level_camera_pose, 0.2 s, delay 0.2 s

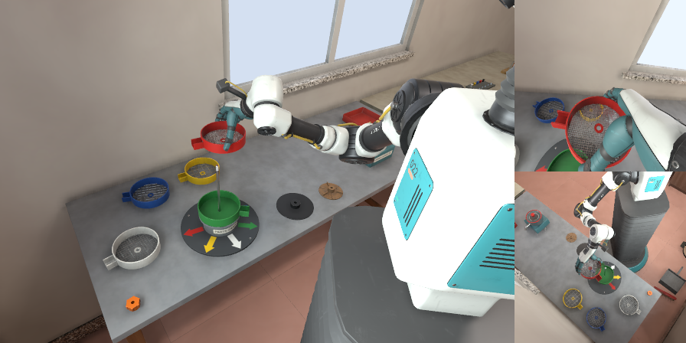R -84 504 789, -41 91 -9, -23 -1 97, 96, tips 16 -23 117, 21 118 117, 4 118 120, -12 114 118, -29 108 100. Base. Camera 790, 2 63 78, 100 -3 0
R479626447459591491477499597096t500500500i500500500m500500500r500500500l500500500 B500500500

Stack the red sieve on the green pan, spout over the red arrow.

R479626448t496507502i499491503m502490502r501491503 B500505500
